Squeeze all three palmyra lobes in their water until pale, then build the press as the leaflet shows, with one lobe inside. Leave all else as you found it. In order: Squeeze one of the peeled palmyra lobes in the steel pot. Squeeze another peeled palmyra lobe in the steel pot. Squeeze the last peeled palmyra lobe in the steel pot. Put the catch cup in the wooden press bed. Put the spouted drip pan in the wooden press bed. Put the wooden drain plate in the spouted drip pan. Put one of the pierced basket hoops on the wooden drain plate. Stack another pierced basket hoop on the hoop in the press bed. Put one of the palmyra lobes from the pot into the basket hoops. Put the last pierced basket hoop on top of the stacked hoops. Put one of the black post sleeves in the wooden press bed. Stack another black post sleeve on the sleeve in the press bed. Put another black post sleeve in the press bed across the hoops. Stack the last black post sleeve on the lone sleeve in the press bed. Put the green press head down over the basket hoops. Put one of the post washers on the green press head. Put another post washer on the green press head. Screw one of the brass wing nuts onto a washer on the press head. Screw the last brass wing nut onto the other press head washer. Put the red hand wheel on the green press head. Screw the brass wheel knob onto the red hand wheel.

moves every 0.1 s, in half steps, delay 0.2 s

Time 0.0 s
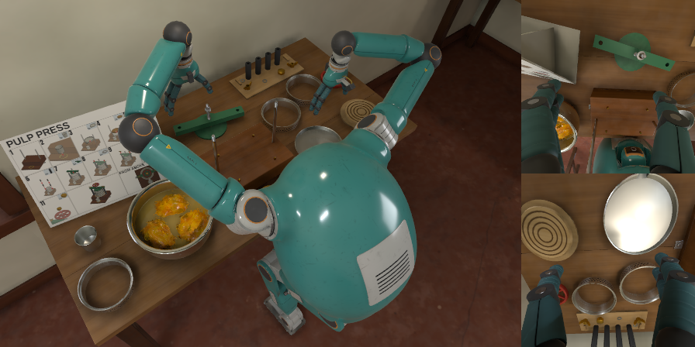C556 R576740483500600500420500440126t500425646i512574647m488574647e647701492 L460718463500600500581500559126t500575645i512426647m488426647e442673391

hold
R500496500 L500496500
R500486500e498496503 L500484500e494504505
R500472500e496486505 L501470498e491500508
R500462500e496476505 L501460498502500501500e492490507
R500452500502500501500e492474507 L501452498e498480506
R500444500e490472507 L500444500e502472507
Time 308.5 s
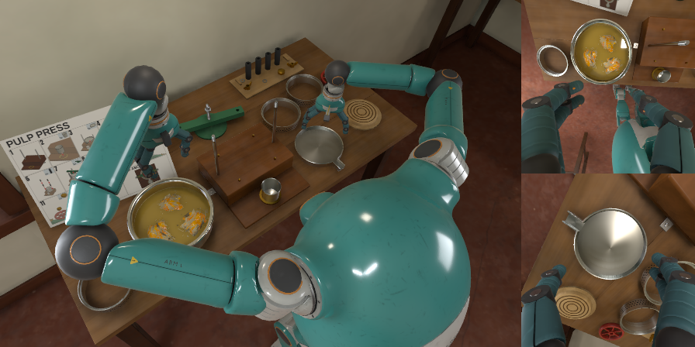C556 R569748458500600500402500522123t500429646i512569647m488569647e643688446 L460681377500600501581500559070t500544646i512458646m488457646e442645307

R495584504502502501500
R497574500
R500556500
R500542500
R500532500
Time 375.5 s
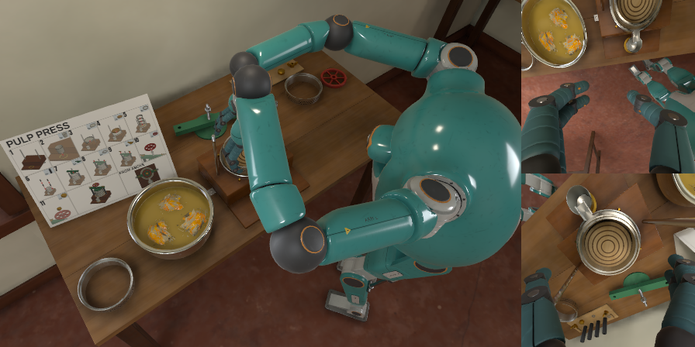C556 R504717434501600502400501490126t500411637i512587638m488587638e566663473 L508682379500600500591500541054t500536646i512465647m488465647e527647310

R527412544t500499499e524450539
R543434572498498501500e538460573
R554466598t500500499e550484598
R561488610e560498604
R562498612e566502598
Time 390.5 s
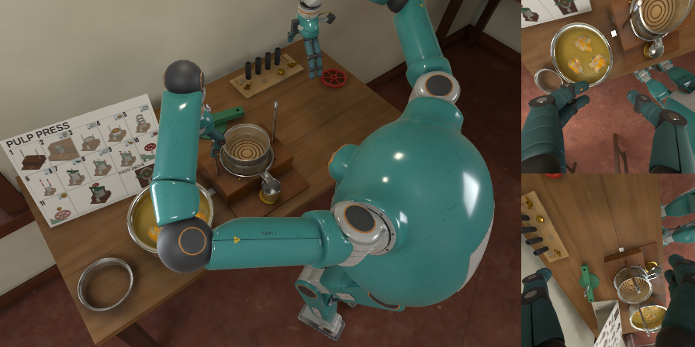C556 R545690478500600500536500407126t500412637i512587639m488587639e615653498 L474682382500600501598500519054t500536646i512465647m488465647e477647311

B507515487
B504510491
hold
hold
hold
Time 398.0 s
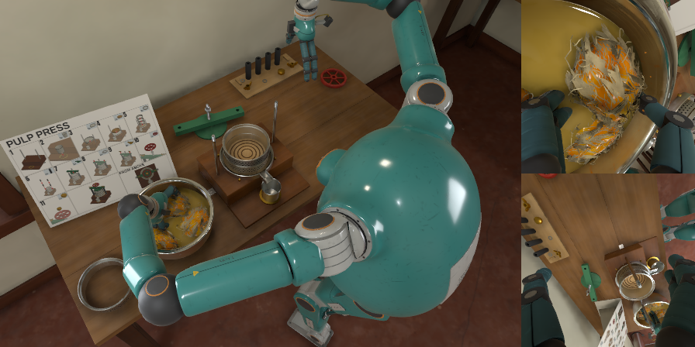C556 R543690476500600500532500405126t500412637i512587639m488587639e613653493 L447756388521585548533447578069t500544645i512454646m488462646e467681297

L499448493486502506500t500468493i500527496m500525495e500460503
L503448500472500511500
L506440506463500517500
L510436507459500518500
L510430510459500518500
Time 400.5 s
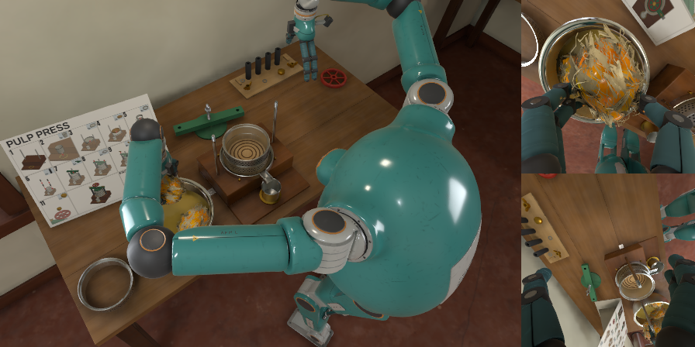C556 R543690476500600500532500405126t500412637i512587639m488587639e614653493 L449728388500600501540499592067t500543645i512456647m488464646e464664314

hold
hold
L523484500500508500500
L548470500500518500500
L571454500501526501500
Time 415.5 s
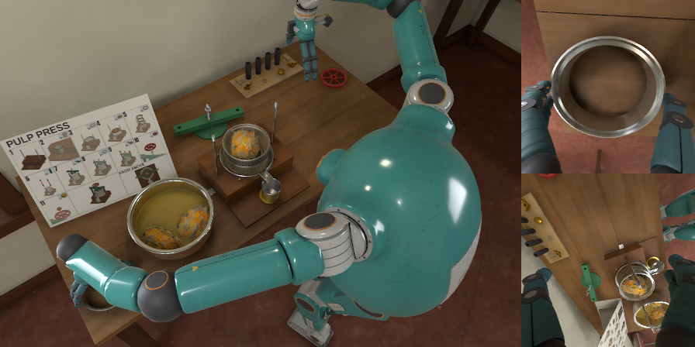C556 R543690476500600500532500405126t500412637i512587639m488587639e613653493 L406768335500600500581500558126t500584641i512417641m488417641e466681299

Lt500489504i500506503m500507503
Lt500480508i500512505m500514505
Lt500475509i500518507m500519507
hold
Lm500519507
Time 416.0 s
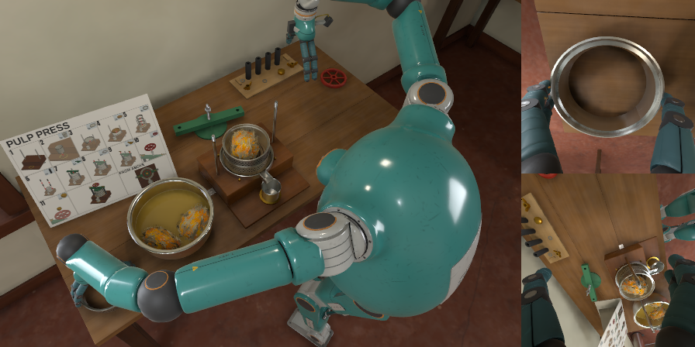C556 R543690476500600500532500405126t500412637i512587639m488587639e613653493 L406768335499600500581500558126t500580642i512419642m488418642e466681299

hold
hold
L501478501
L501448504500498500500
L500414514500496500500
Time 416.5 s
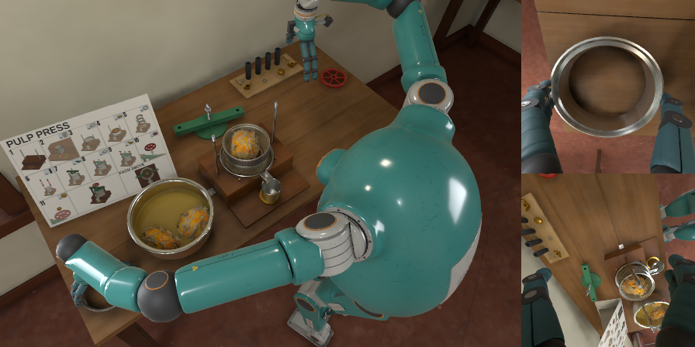C556 R543691476500600500532500405126t500412637i512587639m488587639e613653493 L406767335500600500581500558126t500580643i512419642m488418642e466681299

L503396525500492500500
L504388535500490500500
L504386541500490500500
L504386541500490500500
L504386541500490500500
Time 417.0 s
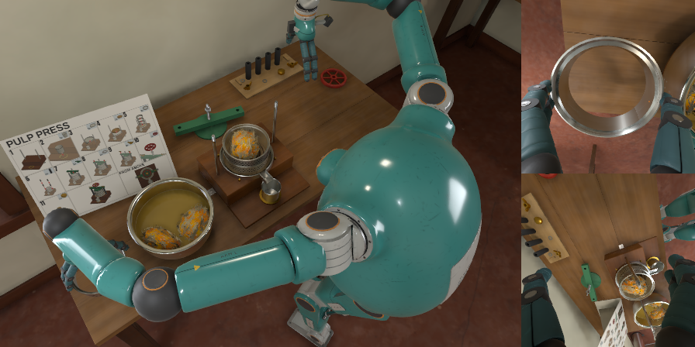C556 R543690476500600500532500405126t500412637i512587639m488587639e613653493 L407740342499600500577501564126t500580643i512419642m488418642e467669298

L504388541499490499500
L504388541499490499500
L504388541500490500500e496456544
L504388541500490500500
L507388544500488500500
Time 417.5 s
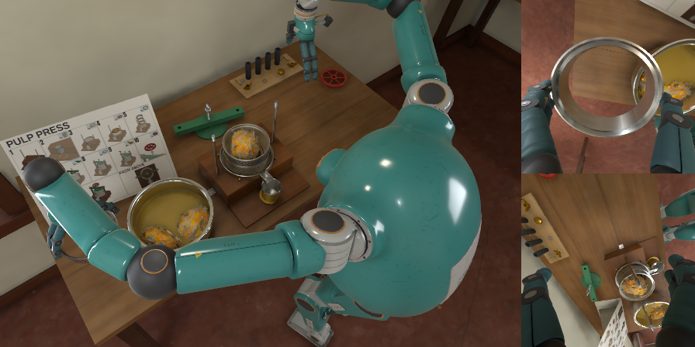C556 R543690476500600500532500405126t500412637i512587639m488587639e613653493 L408709353499600499571501571126t500580643i512419642m488418642e466659306

L513396550501486499500
L528408559500484500500
L545424571500482500500
L562450582500482500500
L573474585500484500500e507474524
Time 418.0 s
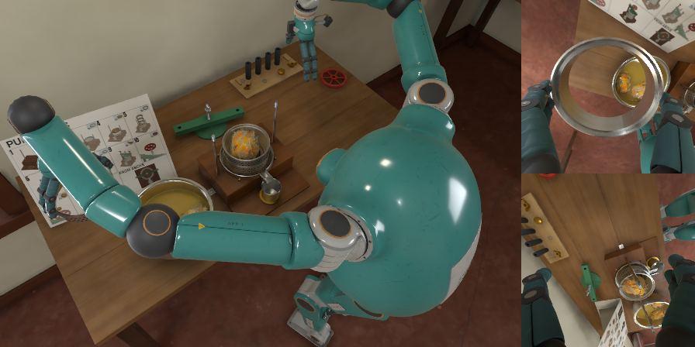C556 R543690476500600500532500405126t500412637i512587639m488587639e613652493 L414683368499600500560500580126t500580643i512419642m488418642e467649320

L583492584499486499500e508476517
L587498580500486500500
L592500578500484500500t500479507i500518506m500520507
L594498575501480499500
L597498572501476499500
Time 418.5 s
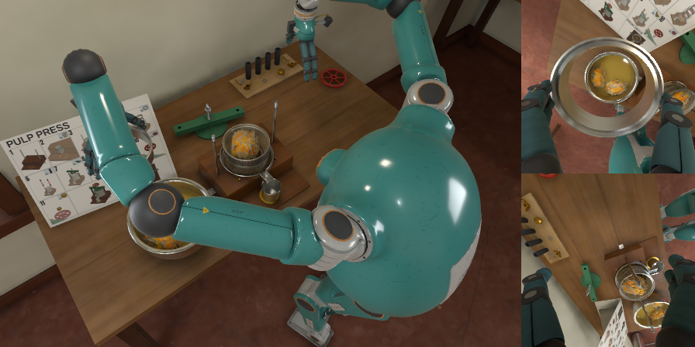C556 R543690476500600500532500405126t500412637i512587639m488587639e613653493 L436680390499600499548501588126t500580643i512419642m488418642e468644326

L597498570501474499500
L597500567500476500500
L599500565500478500500
L600498567501480499500e517482551
L600498567501480499500e521480555
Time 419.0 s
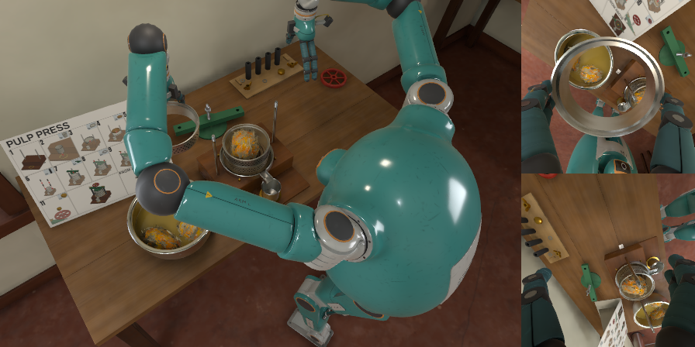C556 R543690476500600500532500405126t500412637i512587639m488587639e613653493 L463680408499600499528501596126t500580642i512420642m488419642e470642337

L599500565500480500500e525482562
L599504565500478500500
L599506565501474499500
L595526564501470499500
L580552555500476500500
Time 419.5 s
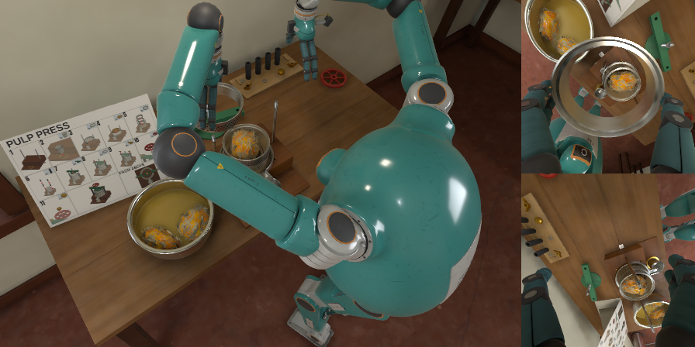C556 R543690476500600500532500405126t500412637i512587639m488587639e614652493 L490681426500600499508501600126t500580642i512420642m488419642e477638354

L563578544500486500500
L540602526501492499500
L518610513501494499500
L504606504501494499500e487542510
L500592500500494500500
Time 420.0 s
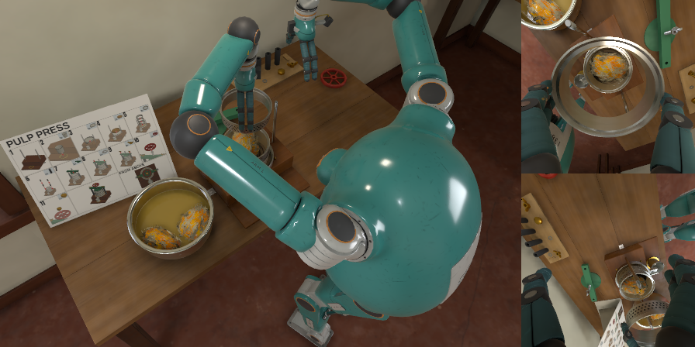C556 R543690476500600500532500405126t500412637i512587639m488587639e613653493 L505703436500600499494501600126t500580642i512420642m488419642e479646365

L500568500500496500500
L500548500
L500524500500498500500
L499508499
hold
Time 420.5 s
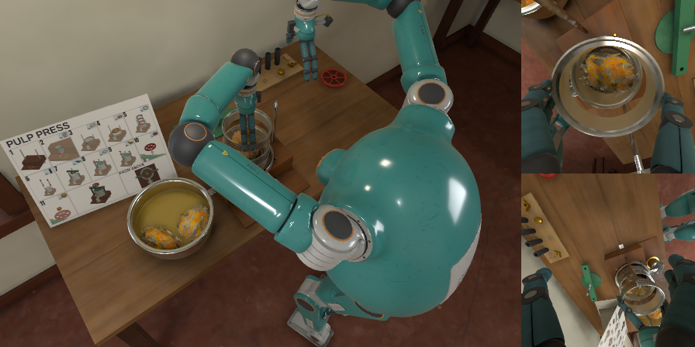C556 R543690476500600500532500405126t500412637i512587639m488587639e613653493 L505720436500600499490501599126t500580642i512420642m488419642e477653366

hold
L499514499
L497528497
L497534497
L499528499
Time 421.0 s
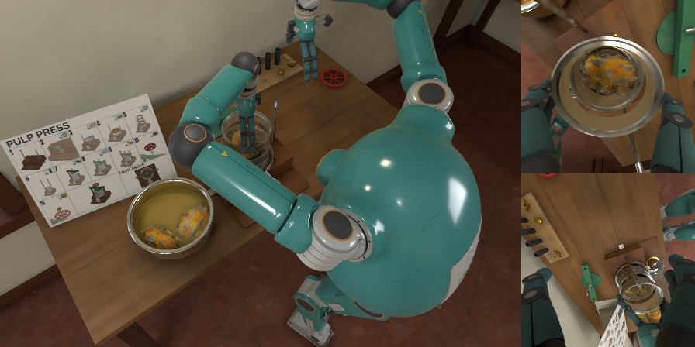C556 R543690476500600500532500405126t500412637i512587639m488587639e613653493 L504723435500600499490501599126t500580642i512420642m488419642e477655366

L501522499
L501518499
hold
hold
hold
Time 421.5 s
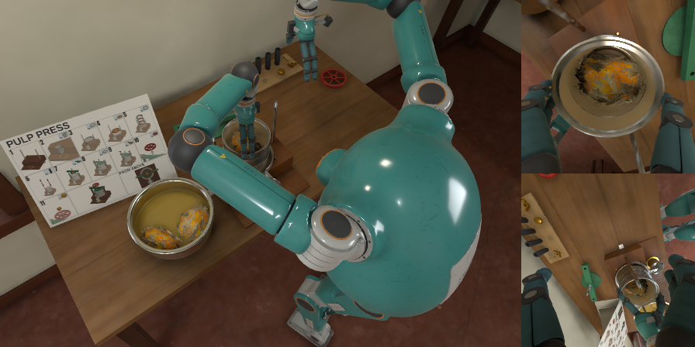C556 R543690476500600500532500405126t500412637i512587639m488587639e613653493 L504729435500600499490501599126t500580642i512420642m488419642e476658367

L499502501t500484506i500512505m500515506
Lt500495502i500504502m500505502
L500500500t500501500i500499500m500499500
Lt500502499i500498499m500498499
Lt500503498i500497497m500497497
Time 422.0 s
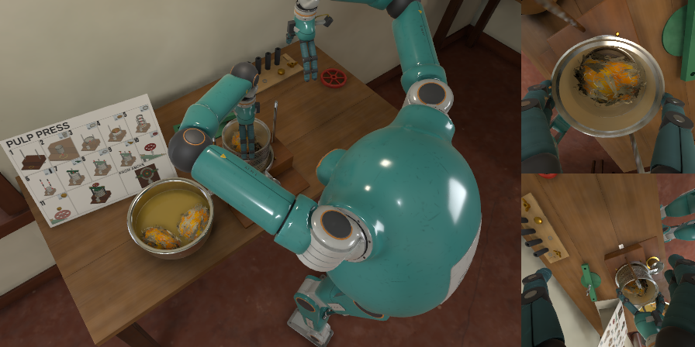C556 R543690476500600500532500405126t500412637i512587639m488587639e613653493 L504729435500600499490501599126t500582641i512419642m488418642e476658367

Lt500502498i500497497m500497497
Lt500502498
Lt500503498i500498499m500498499
Li500498500
Li500498500m500499500
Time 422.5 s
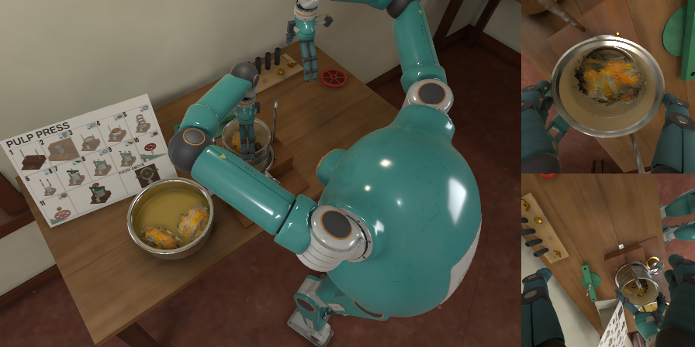C556 R543690476500600500532500405126t500412637i512587639m488587639e613653493 L504729435500600499490501599126t500586639i512415639m488414639e476658367

L500496500
L500480500t500501499
L500460500
L500436500
L500422500
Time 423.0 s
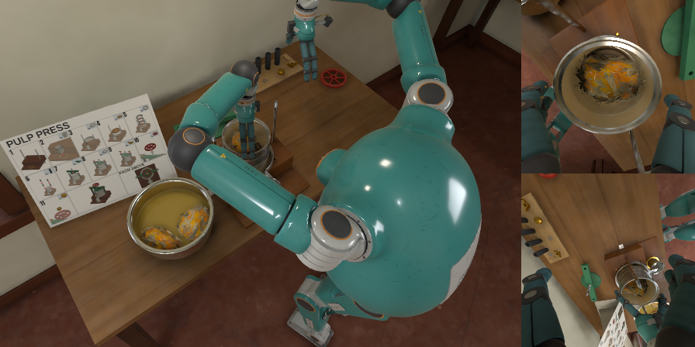C556 R543690476500600500532500405126t500412637i512587639m488587639e613653493 L504725435500600499490501599126t500588638i512413639m488413639e477656366

L500422500
L501432499
L501446499
L500462500
L499480501
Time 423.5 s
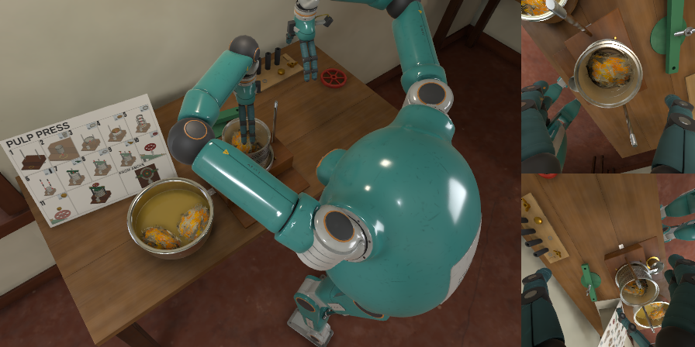C556 R543690476500600500532500405126t500412637i512587639m488587639e613653493 L504706435500600499490501599126t500588637i512413639m488413639e479647365

hold
hold
hold
L487494482
L475484460
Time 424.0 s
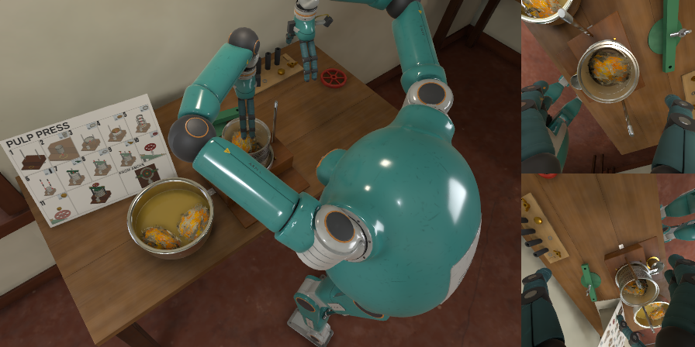C556 R543690476500600500532500405126t500412637i512587639m488587639e613653493 L504703435500600499490501599126t500588637i512413639m488413639e479646365

L459474439
L448470425e471482416
L441466415
L438464412500500500500
L438466412
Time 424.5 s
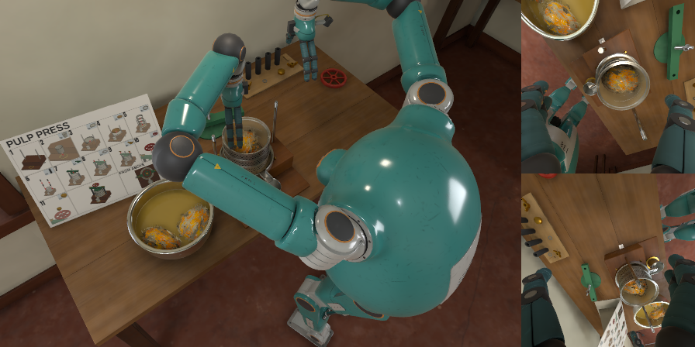C556 R543690476500600500532500405126t500412637i512587639m488587639e614652493 L493696419500600500490500599126t500588637i512413639m488413639e472642347

L440464414
L440464414
L441464415
L447468423e505492425
L455472435500500500500
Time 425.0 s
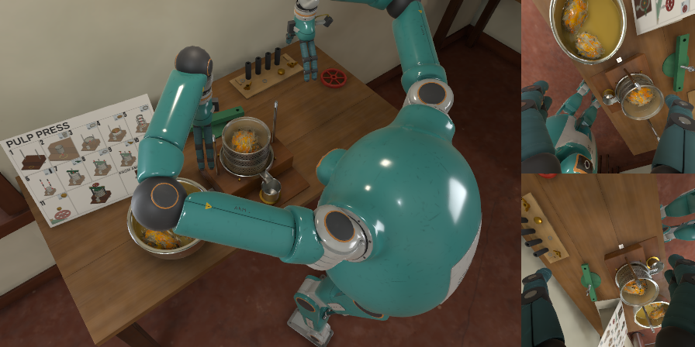C556 R543690476500600500532500405126t500412637i512587639m488587639e614653493 L476687396500600500490500599126t500588637i512413639m488413639e469642322

L465480450
L476486465
L487494482
hold
hold
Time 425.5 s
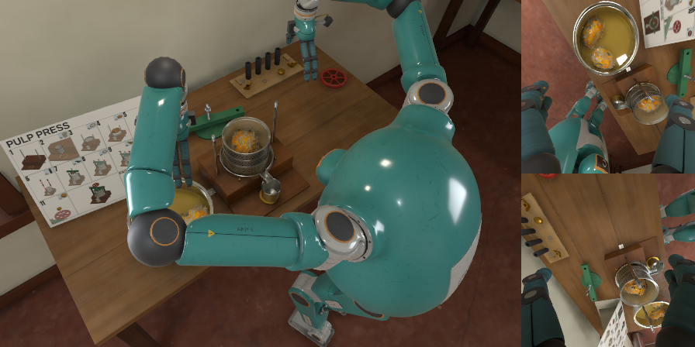C556 R543690476500600500532500405126t500412637i512587639m488587639e613653493 L468682383500600500490500599126t500588637i512413639m488413639e471641310

hold
B500499501
B500494505
B500488511
L503498503 B500482516
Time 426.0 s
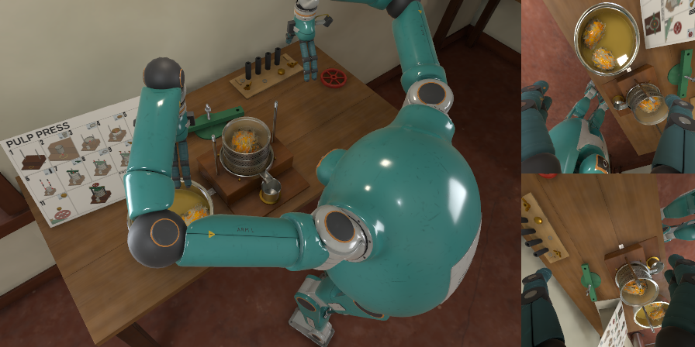C556 R543690476500600500532500405126t500412637i512587639m488587639e613653494 L468682383500600500489500599126t500588637i512413639m488413639e471641310

B500476521
B500472525
B500469528
B500466530
B500464532
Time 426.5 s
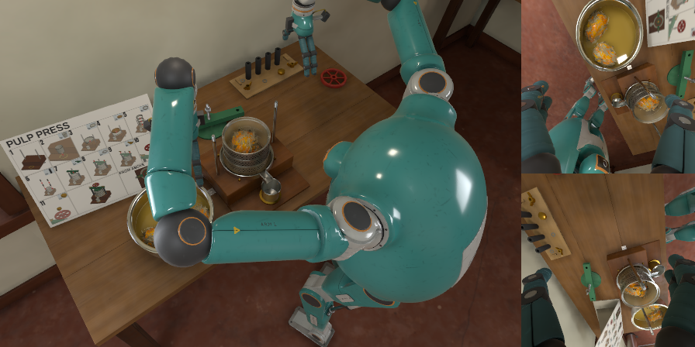C556 R542690483500600500540500408126t500412637i512587639m488587639e610653506 L475682384500600500481500598126t500588637i512413639m488413639e484641311

B500464533
B500466531
B500468529
B500471526
B500476522
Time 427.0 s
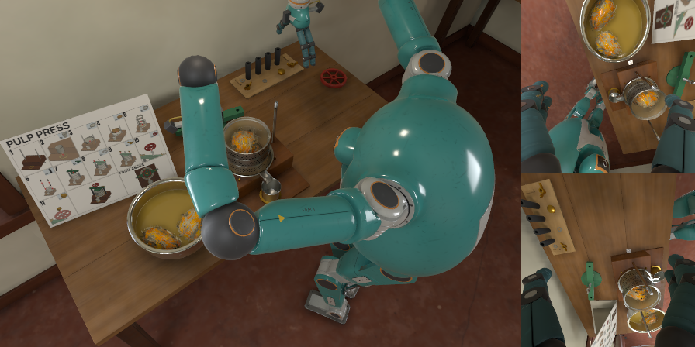C556 R540690491500600500550500413126t500412637i512587639m488587639e605653522 L484682385500600500470500595126t500588637i512413639m488413639e502641314

B500481517
B500486513
B500492507
hold
hold
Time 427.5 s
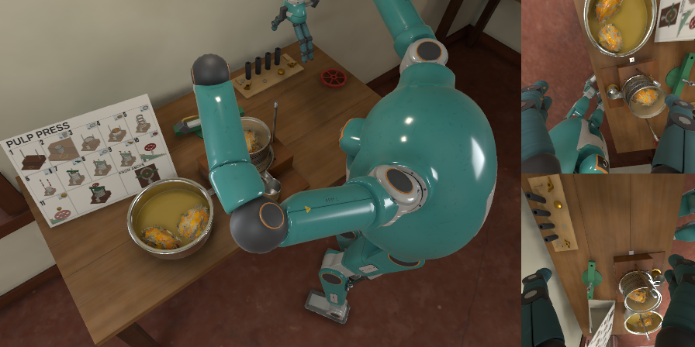C556 R538690495500600500555500417126t500412637i512587639m488587639e601653530 L489682386500600500464500593126t500588637i512413639m488413639e511641316

hold
hold
hold
R490510519499504505500t500501501i500496503m500496502
R476522539499510510500t500510507i500487508m500488508
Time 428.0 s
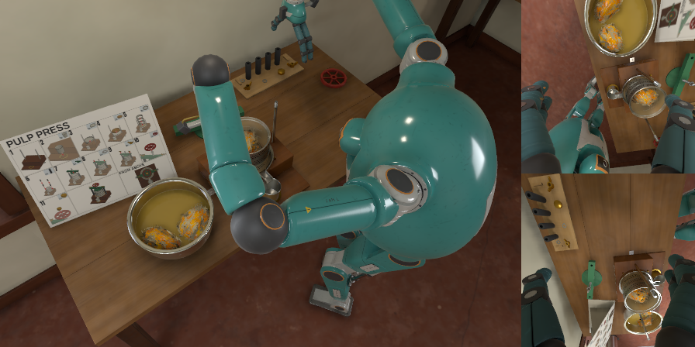C556 R538690495500600500555500417126t500412637i512587639m488587639e601653529 L489682386500600500464500593126t500588637i512413639m488413639e511641316

R463536560496514514500i500487508
R456546576497518518500t500511507i500486506m500489506
R453554582496518521500t500511504i500487503m500486503
R451558583496518521500t500510502i500488501m500486501
R452564581496520521500i500489500m500488500
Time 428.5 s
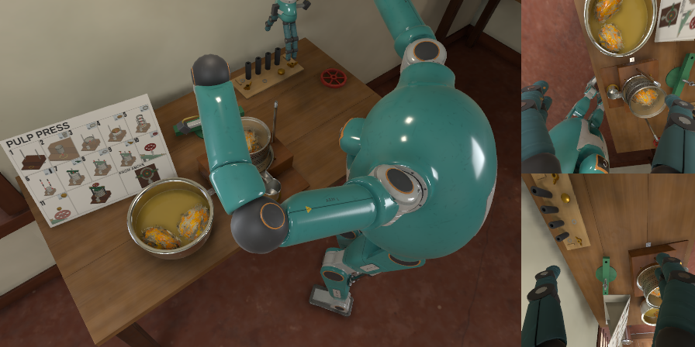C556 R528700511486599497544503410126t500424645i512571647m488573647e606659532 L489682386500600500464500593126t500588637i512413639m488413639e511641316

R452570578494520522500t500504500i500490500m500489500e514528508
R457574573492520523500t500507500i500490500m500489500
R459578569492520523500t500509500i500490500m500488500
R461582568491518521500t500510500i500490500m500489500
R461584564492516518500t500509500i500490500m500489500
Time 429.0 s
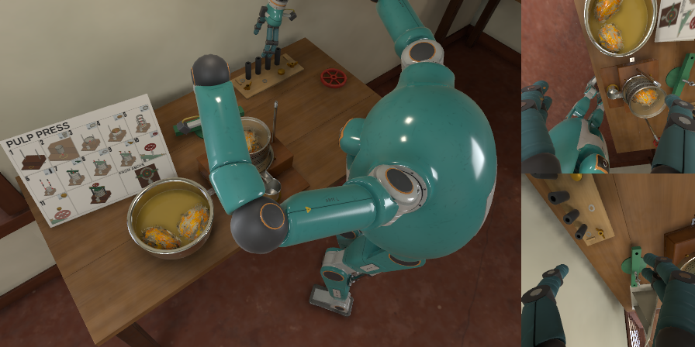C556 R515719531467594495526504404101t500436646i512555647m488554647e609668535 L489682386500600500464500593126t500588637i512413639m488413639e511641316

R464578558494514517500t500509500i500489500m500488500
R469566547495512515500t500508500i500489500m500488500
R477550536495510512500t500509500i500489500m500488500
R484534525498508508500t500509500i500489500m500495500
R493518511t500510500i500495500m500495500
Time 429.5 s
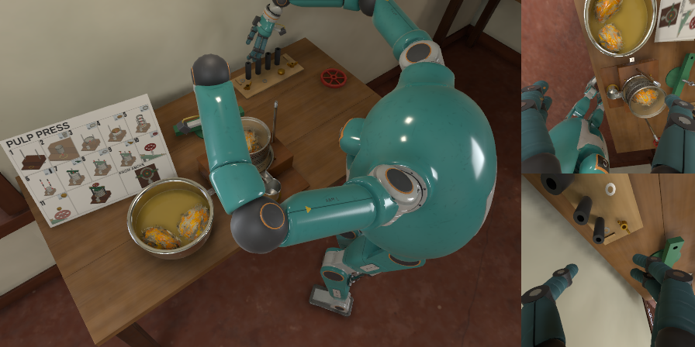C556 R506738546454588494514500401072t500449646i512540647m488537647e606680534 L489682386500600500464500593126t500588637i512413639m488413639e511641316

R498506504t500510500i500496500
R500500500t500509500
Rt500501499i500496499m500497499
Rt500508498i500491498m500492498
Rt500502500i500499500m500499500
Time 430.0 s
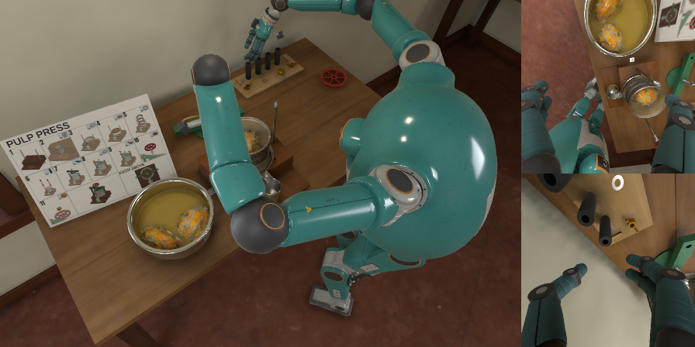C556 R505740547452588495512500401054t500462646i512533647m488532647e606681534 L489682386500600500464500593126t500588637i512413639m488413639e511641316

R501510502t500508499i500496499m500496500
R502528503498500501500t500504501i500501501m500501501
R500546504t500504500i500497500m500497500
R500558504t500511498i500492499m500492499e493520495
R502558503500502500500t500501500i500501500m500501500
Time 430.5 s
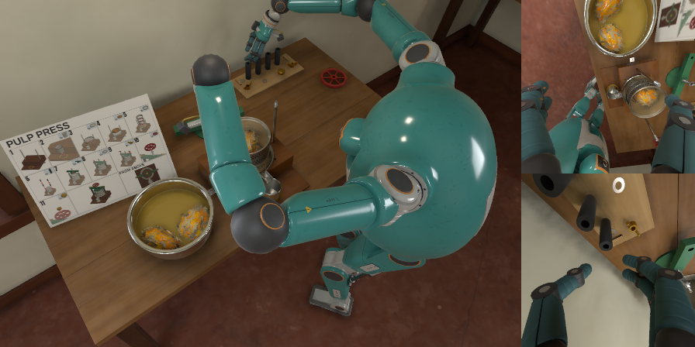C556 R505745548452587494512500401043t500469645i512528646m488528646e605684534 L489682386500600500464500593126t500588637i512413639m488413639e511641316

R502544503
R500538500
R498528501500500500500
R500518500
R502508499
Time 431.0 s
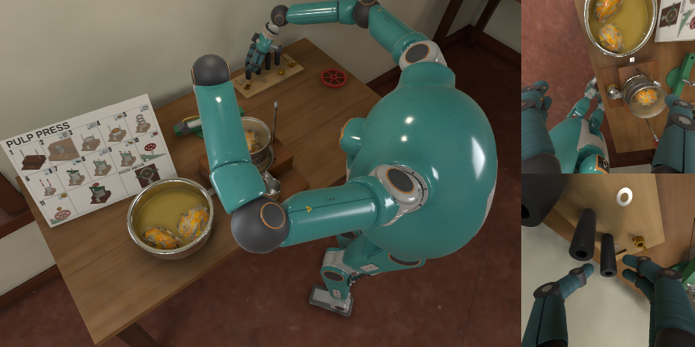C556 R505757548452587494511500401042t500470645i512529646m488529646e604689532 L489682386500600500464500593126t500588637i512413639m488413639e511641316

hold
R500500500
hold
Rt500505500i500495500m500496500
hold
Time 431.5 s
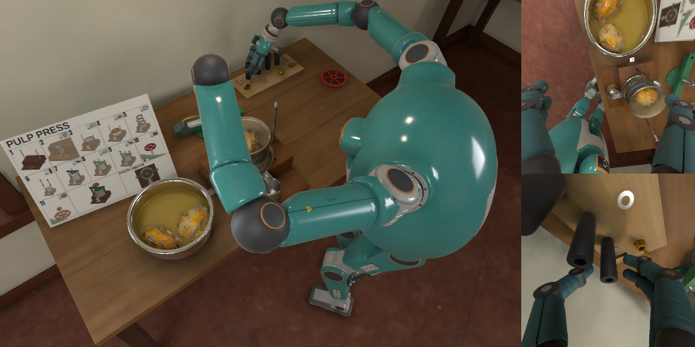C556 R505758548452587494511499401042t500470645i512529646m488529646e604689532 L489682386500600500464500593126t500588637i512413639m488413639e511641316

Rt500505500m500496500
Rt500505500i500495500m500496500
Rt500505500i500495500m500496500
Rt500505500m500496500
Rt500505500i500495500m500496500
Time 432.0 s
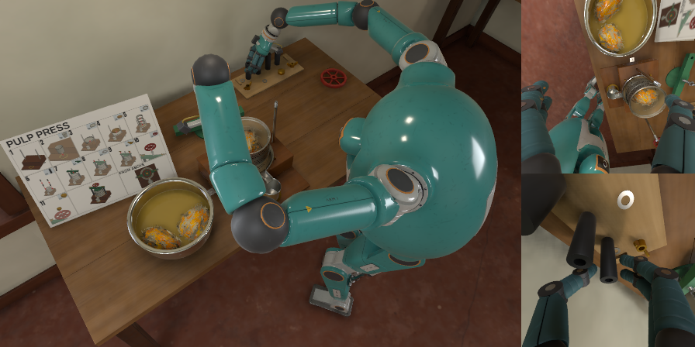C556 R505758548452587494511499401029t500477645i512522646m488524646e604689532 L489682386500600500464500593126t500588637i512413639m488413639e511641316

Rt500505500i500495500m500496500
Rt500505500m500496500
Rt500505500i500495500m500496500
Rt500499500i500501500m500496500
Rm500496501
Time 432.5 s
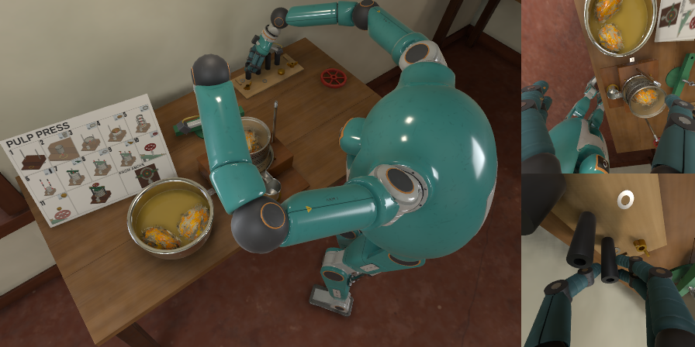C556 R505758548452587494511499401018t500483646i512518647m488518646e604689532 L489682386500600500464500593126t500588637i512413639m488413639e511641316

Rt500502499i500498499m500501500
Rt500509497i500494498m500498499
Rt500513496i500491498m500495498
Rt500509497i500493498m500495498
Rt500509497i500491498m500493498
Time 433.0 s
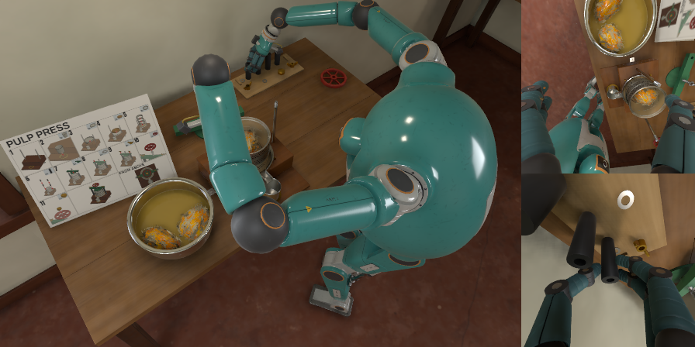C556 R505758548452587494511499401016t500485645i512518647m488517647e604689532 L489682386500600500464500593126t500588637i512413639m488413639e511641316

Ri500490497
Rm500493497
hold
hold
R500474500t500510496
